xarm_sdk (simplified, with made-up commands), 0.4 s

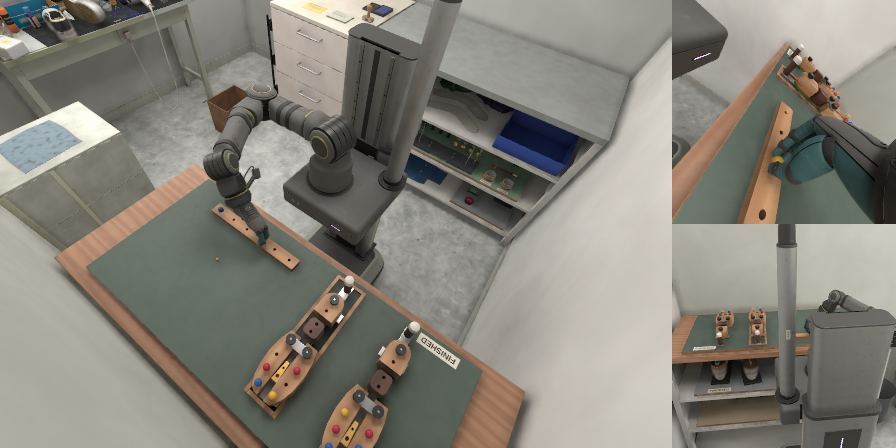R 354 -13 42, 0 0 -100, 26 97 0, 7, tips 12 29 104, 18 48 106, 3 49 105. Base. Camera 630 386 773, -49 -30 -82, -59 80 7
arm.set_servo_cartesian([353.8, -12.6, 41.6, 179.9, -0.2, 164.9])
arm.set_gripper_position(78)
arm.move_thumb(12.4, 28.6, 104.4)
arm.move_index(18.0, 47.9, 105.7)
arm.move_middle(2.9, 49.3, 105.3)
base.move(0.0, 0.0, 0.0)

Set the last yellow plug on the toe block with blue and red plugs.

arm.set_servo_cartesian([355.5, -11.1, 60.3, 179.9, -0.1, 164.9])
arm.set_gripper_position(0)
arm.move_thumb(13.5, 38.4, 102.4)
arm.move_index(17.1, 40.9, 103.7)
arm.move_middle(3.2, 46.2, 103.9)
base.move(-0.1, 0.0, 0.0)
